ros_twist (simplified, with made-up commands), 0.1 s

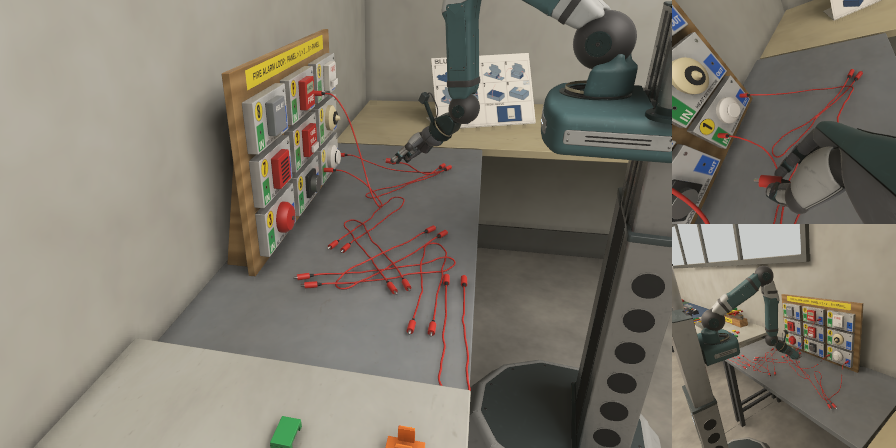R 517 -85 949, 74 43 -53, 13 -85 -51, 2, tips 16 35 124, 16 59 125, 7 45 63. Base. Camera 155 1236 1442, 34 -83 -45, -93 -36 -4

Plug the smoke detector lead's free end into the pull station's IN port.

twist: {linear: {x: 0.060, y: 0.201, z: 0.095}, angular: {x: 0.53, y: 0.31, z: -0.04}}
gripper: {position: 0.000}
thumb: {thumb_x: 0.000, thumb_y: 0.000, thumb_z: 0.000}
index: {index_x: 0.000, index_y: -0.011, index_z: 0.000}
middle: {middle_x: 0.000, middle_y: 0.000, middle_z: 0.000}
cmd_vel: {linear: {x: 0.000, y: 0.000}, angular: {z: 0.00}}
